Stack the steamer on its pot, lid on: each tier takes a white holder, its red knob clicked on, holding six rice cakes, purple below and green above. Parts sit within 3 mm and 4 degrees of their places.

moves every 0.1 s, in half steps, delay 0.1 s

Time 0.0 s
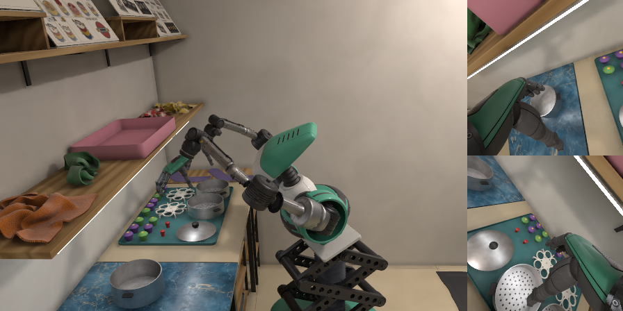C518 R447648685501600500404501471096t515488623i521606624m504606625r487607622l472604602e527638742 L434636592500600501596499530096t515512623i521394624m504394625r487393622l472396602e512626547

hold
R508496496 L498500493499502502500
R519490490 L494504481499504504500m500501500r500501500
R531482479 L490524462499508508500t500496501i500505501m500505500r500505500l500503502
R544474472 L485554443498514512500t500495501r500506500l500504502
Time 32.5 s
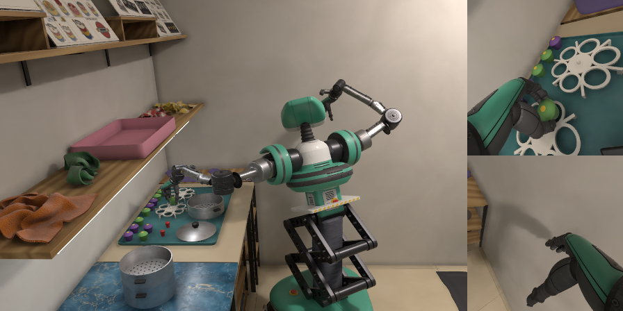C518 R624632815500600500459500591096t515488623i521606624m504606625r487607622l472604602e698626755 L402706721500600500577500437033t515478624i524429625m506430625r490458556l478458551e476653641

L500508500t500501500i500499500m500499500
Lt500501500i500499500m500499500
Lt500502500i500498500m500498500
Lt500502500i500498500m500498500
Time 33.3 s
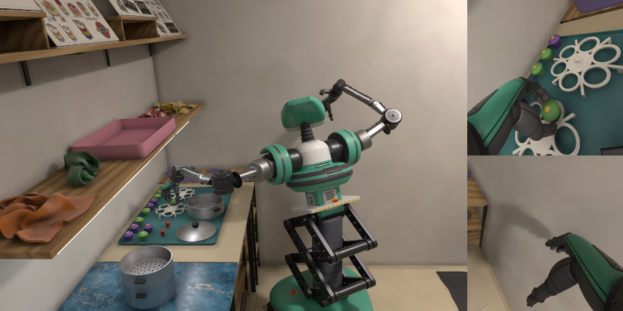C518 R624632815500600500459500591096t515488623i521606624m504606625r487607622l472604602e698626754 L402705721500600500577500437048t515485625i524422626m507422625r490460558l478460554e476653641

L436470460500496500500t500501500i500498500m500498500r500500503l501502503
L419484449500494500500t500503500i500496500m500496500r500500502
L411494446500492500500t500501500i500499500m500498500r500500502l501501503
L411500446500492500500t500502500i500498500m500498500r500500502
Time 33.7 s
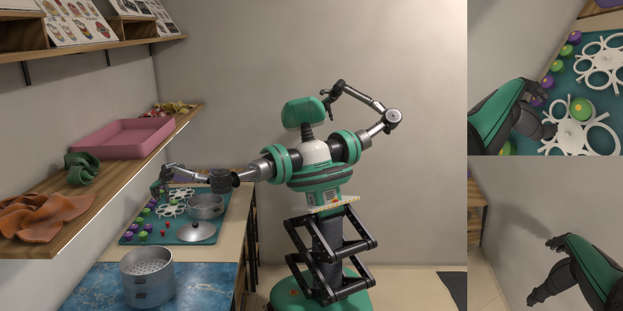C518 R624632815500600500459500591096t515488623i521606624m504606625r487607622l472604602e698626755 L388699712500600500580500440052t515487625i524419626m507419626r490460563l479461557e474652644

L417500448499494502500t500502500i500498500m500498500r500500502l500500502
L432500458499496502500r500500502
L453500472499496502500
L476500485
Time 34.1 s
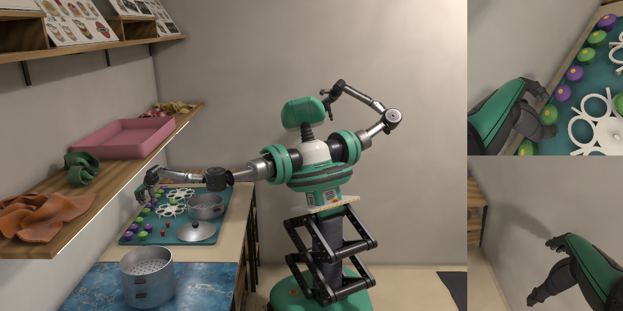C518 R624632815500600500459500591096t515488623i521606624m504606625r487607622l472604602e698626755 L372700702501600500582500443056t515489625i524418626m507417625r490460565l478461559e468653652

hold
hold
hold
L501514503
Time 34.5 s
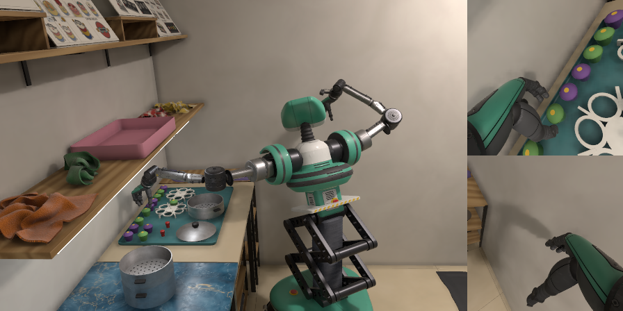C518 R624632815500600500459500591096t515488623i521606624m504606625r487607622l472604602e698626754 L371700701500600500583500444056t515489625i524417626m507417625r490460566l478461559e467653654

L501530503
L500534500
L500530500t500497500i500502500m500503500
L500520500t500495500i500505500m500505500
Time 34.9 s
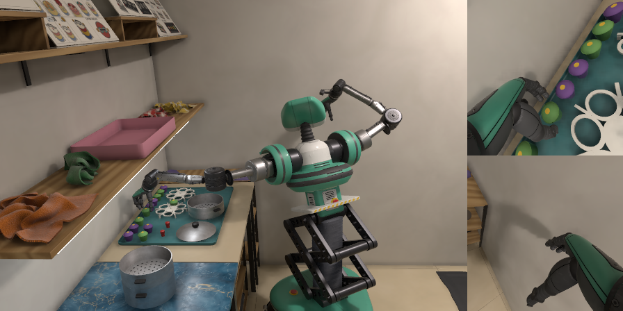C518 R624632815500600500459500591096t515488623i521606624m504606625r487607622l472604602e698626755 L371705701500600500583500444056t515489625i524418626m507417625r490460566l478461559e467653654

L500510500m500505500
Lt500496500i500505500m500505500
Lt500496500i500506500m500505500
Lt500496500i500506500m500505500
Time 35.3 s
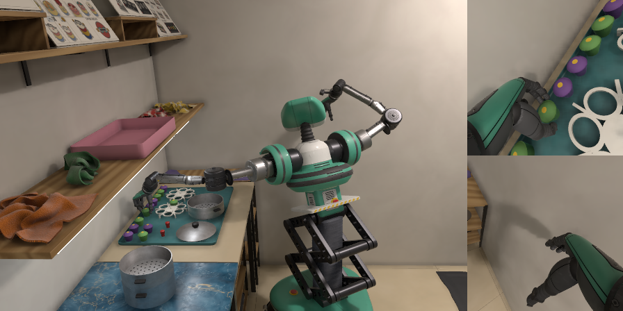C518 R624632815500600500459500591096t515488623i521606624m504606625r487607622l472604602e698626754 L371708701500600500583500444045t515484625i524423626m507424625r490460566l478461559e467654654

Lt500496500i500506500m500505500
Lt500499500i500506500m500506500
L500496500t500497499i500502499m500501499
L500482500t501491499i499503499m500503499r500499499l501499499
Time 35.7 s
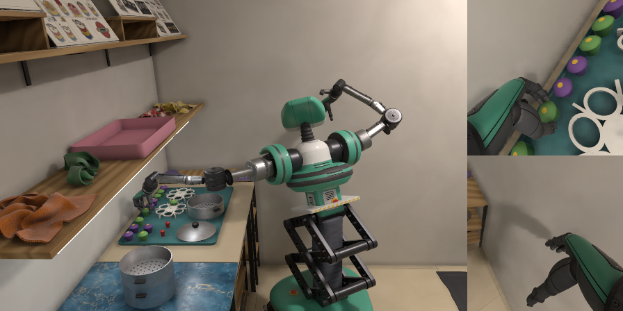C518 R624632815500600500459500591096t515488623i521606624m504606625r487607622l472604602e698626754 L371707701500600500583500444039t515483625i524430626m507429626r490460566l478461559e467654654

L504464501t501484497i499505499m499504498r500500497l501499497
L516450510t501484497i499507499m499506498
L532444522t501484497i499509498m500508498r500500497l501500497
L552462538t501485497r500500497e518504468
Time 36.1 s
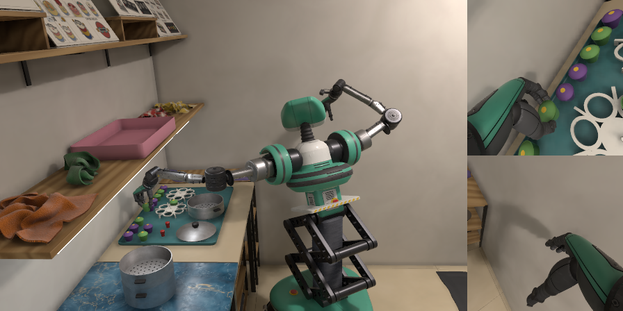C518 R624632815500600500459500591096t515488623i521606624m504606625r487607622l472604602e698626754 L373700703500600500583500444036t515480624i524429626m506428625r490460563l479461556e468653653

L566486547l500500498
L571500551r500500497l500500498
L566508547
L545518534r500499497l500499498
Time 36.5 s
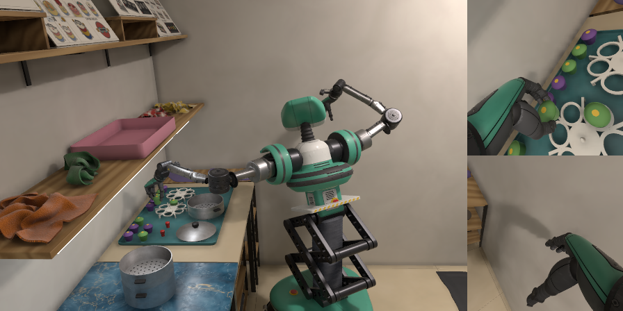C518 R624632815500600500459500591096t515488623i521606624m504606625r487607622l472604602e698626754 L386697713499600500583501444036t515480624i524429625m507428625r490460560l479461554e471653647

L522524516
L507518505
Lr500499498l500499499
hold
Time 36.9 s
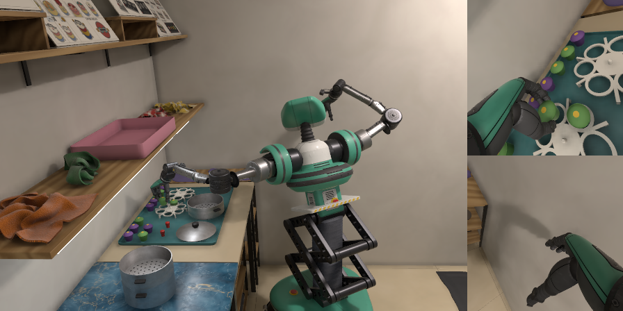C518 R624632815500600500459500591096t515488623i521606624m504606625r487607622l472604602e698626754 L391701716500600500583500444036t515480624i524429625m507428625r490459558l479460552e473653645

hold
L500512500r499498499l500499499
L497526501
L497532501
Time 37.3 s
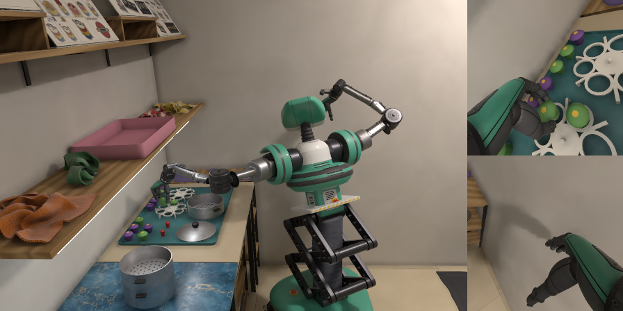C518 R624632815500600500459500591096t515488623i521606624m504606625r487607622l472604602e698626754 L391702716500600500583500444036t515480624i524429625m507428625r490457556l478458551e473653645

L500528500t501489498i499506499m499506498
L503520499t500496500i500502500m500502500
Lt500501500i500499500m500499500r500501500
Lt500501500i500499500
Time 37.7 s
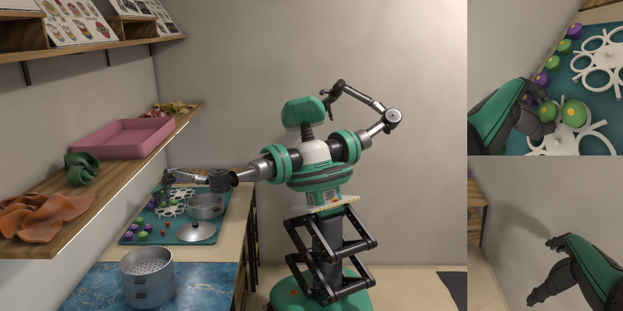C518 R624632815500600500459500591096t515488623i521606624m504606625r487607622l472604602e698626754 L391708716500600500583500444038t515481625i524429626m506428626r490457556l478458551e472653645

L500500500t500501500i500498500m500498500
Lt500502500i500498500m500498500
L500496500t500505500i500493500m500494500r500500502l500501501
L499480497t500506500m500494500r500500504l501502503
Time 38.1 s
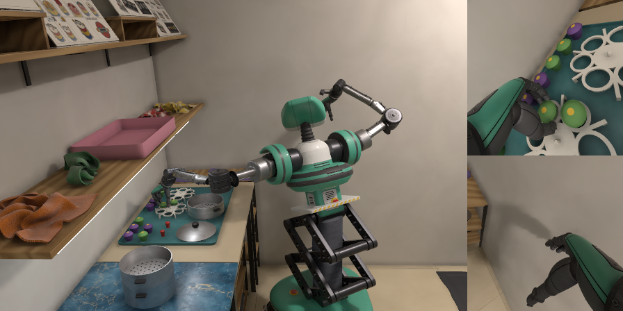C518 R624632815500600500459500591096t515488623i521606624m504606625r487607622l472604602e698626754 L391708716500600500583500444042t515483625i524426626m507425626r490458556l478458551e472653645

L495464492500498500500t501501500i500498500m500499500r500501503l501502506
L481460465500492500500t501501500i500497500m500498500r500502506l501501504
L465470438500484500500t500501500m500498500r500500504
L455484420502480501500r500500504l500500502e506506489
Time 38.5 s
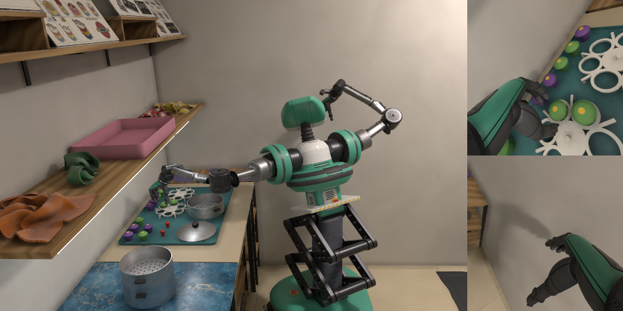C518 R624632815500600500459500591096t515488623i521606624m504606625r487607622l472604602e698626754 L388701711500600500585500447050t515486625i524421626m507421626r490460561l479460556e473652645

L451496414500478500500i500498500m500498500r500500502
L449500413500478500500t500501500r500501503l500500502
L449502413500478500500t500501500i500498500m500498500r500500502l500500502
L450500416500478500500r500500502
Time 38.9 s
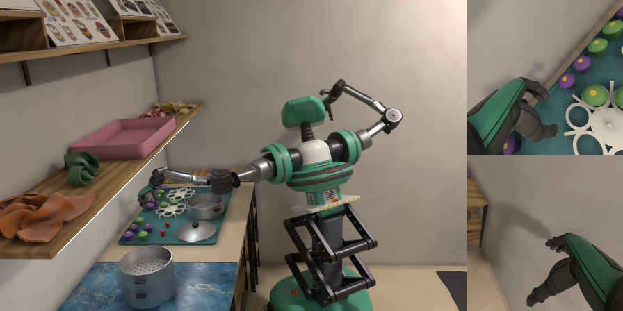C518 R624632815500600500459500591096t515488623i521606624m504606625r487607622l472604602e698626754 L377700693500600500592500461054t515488625i524418626m507419626r490460565l478460558e474653643

L454498422500480500500t500501500
L465498438499484502500l501501501
L475500457497490501500
L489500479497494501500
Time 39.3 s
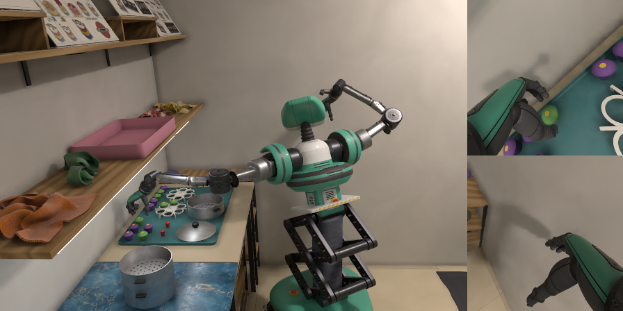C518 R624632815500600500459500591096t515488623i521606624m504606625r487607622l472604602e698626754 L369700678500600501597500474056t515489625i524417626m507417626r490460566l479461560e472653645

hold
hold
L500498500
L498502499
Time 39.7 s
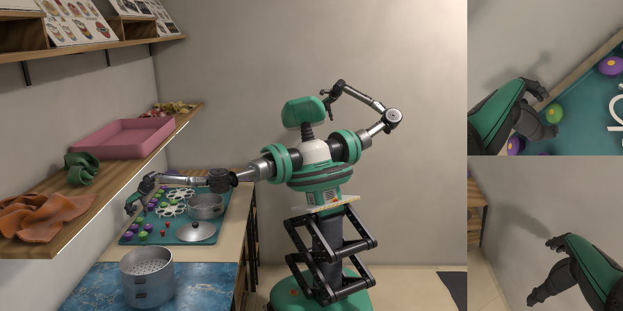C518 R624632815500600500459500591096t515488623i521606624m504606625r487607622l472604602e698626754 L368700676500600500597500476056t515489625i524417626m507417626r490460567l479461560e472653646

L498514499
L498526499
L500530500
L500528500502500501500t500498500i500503500m500503500
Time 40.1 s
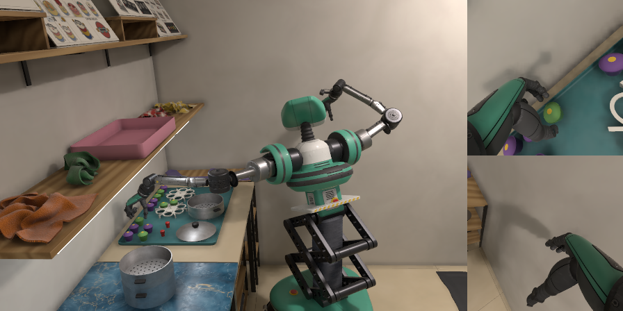C518 R624632815500600500459500591096t515488623i521606624m504606625r487607622l472604602e698626754 L367704676500600500597500475056t515489625i524417626m507417626r490460567l479461560e472653646

L500520500t500495500i500505500m500505500
L500508500m500505500
L500502500t500496500i500505500m500506500
Lt500496500i500506500m500506500
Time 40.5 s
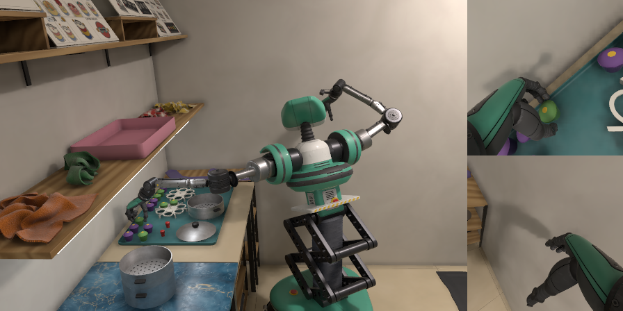C518 R624632815500600500459500591096t515488623i521606624m504606625r487607622l472604602e698626754 L367707676500600500597500476048t515485625i524422626m507422626r490460567l479461560e472653646

Lt500496500i500506500m500506500
Lt500496500i500506500m500506500
Lt500500499i500506500m500506500
L500496500t500496499i499502499m500502499r500500499
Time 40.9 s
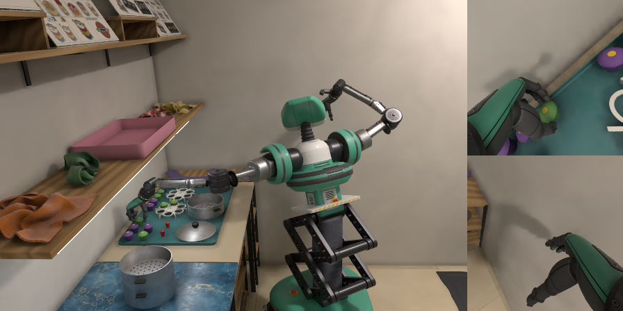C518 R624632815500600500459500591096t515488623i521606624m504606625r487607622l472604602e698626754 L367707676500600500597500475039t515482625i524428626m507428626r490460567l479461560e472653646

L502480501t501489498i499503499m500503498r500500497l500500498
L506462506t501482497i499505499m500504498l501500497
L524458528i499506499m499506498r500500497e509500486
L543464552i499509498m499507498r500500497l501499497e516498478
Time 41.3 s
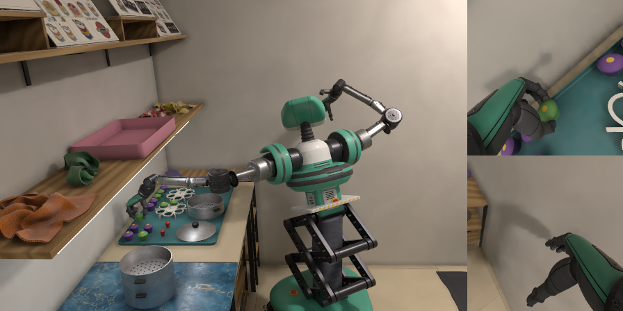C518 R624632815500600500459500591096t515488623i521606624m504606625r487607622l472604602e698626754 L368702677499600501597501476035t515479624i524428626m507429625r490460564l479461558e472653646

L556478569i499510498r500500497e517498476
L562490576m500507498r500500497l500500498
L564500576501502498500i499509498r500500497l500500498
L561502573
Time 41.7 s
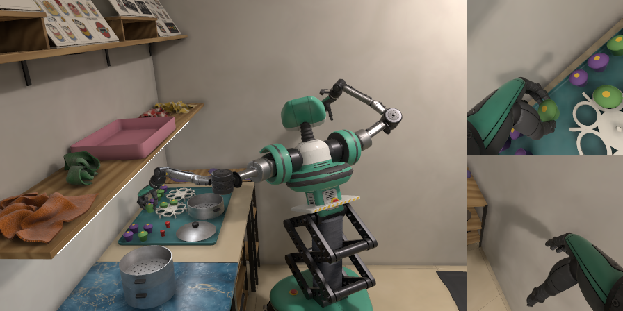C518 R624632815500600500459500591096t515488623i521606624m504606625r487607622l472604602e698626754 L380699692499600500597501476034t515479624i524429625m506430625r490460561l479460555e476652641

L544506554r500499497l500499498
L528514534
L513512516
Lr500499499l500499499
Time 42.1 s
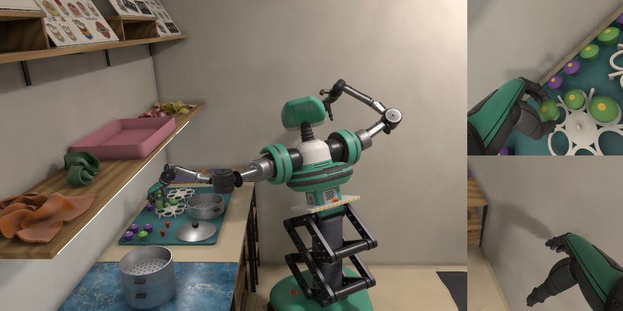C518 R624632815500600500459500591096t515488623i521606624m504606625r487607622l472604602e698626755 L389701702500600500597500475034t515479624i524429625m506431625r490459558l479460552e476651640

hold
hold
L499512497r499499499l500499499
L499524497
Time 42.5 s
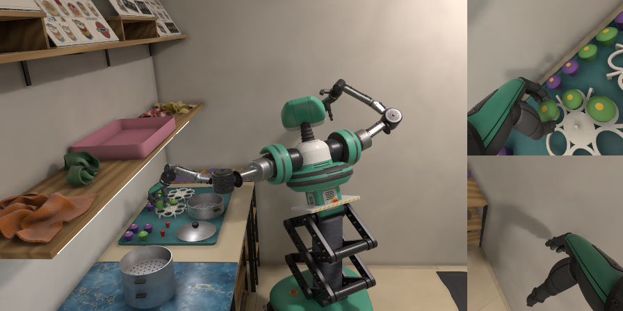C518 R624632815500600500459500591096t515488623i521606624m504606625r487607622l472604602e698626754 L389701703500600500597500475034t515479624i524429625m506431625r490458557l478459552e476651640

L501530498
L500526500498498499500t501489498i500506499m500504499
L500518500t500496500i500502500m500501500
L500508500500500500500t500501500i500499500m500499500
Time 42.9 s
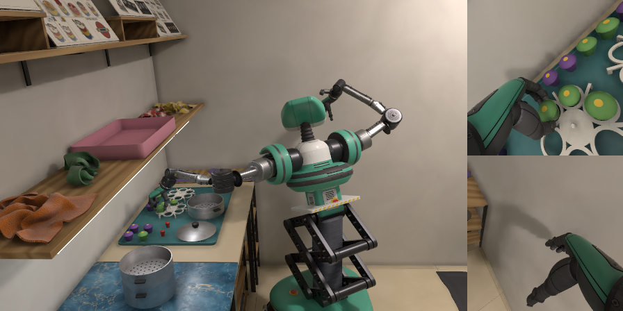C518 R624632815500600500459500591096t515488623i521606624m504606625r487607622l472604602e698626754 L388707702500600500597500476035t515479624i524429625m506430625r490458556l478458551e476651640

Lt500501500m500499500
Lt500502500i500498500m500498500
Lt500502500i500498500m500498500
L501496498t500505500i500493500m500493500r500501502l500501501
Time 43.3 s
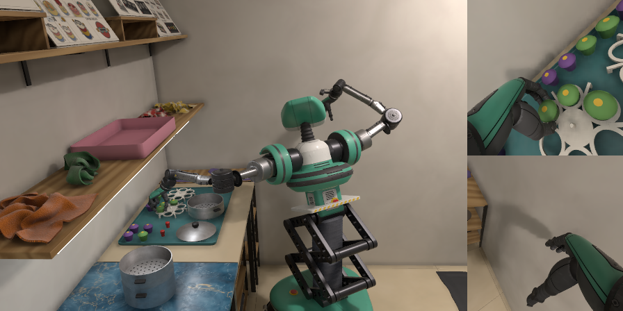C518 R624632815500600500459500591096t515488623i521606624m504606625r487607622l472604602e698626754 L388707702500600500597500475039t515482624i524427626m506428625r490458556l478458551e476651641

L499478496t500505500m500493500l500502503
L495460490500496500500t500501500i500498500m500497500r500501506l501503505e501506498
L480460463500486500500t501502500i500498500m500497500r500501504l501501503
L463472433500476500500i500498500m500497500l501502503
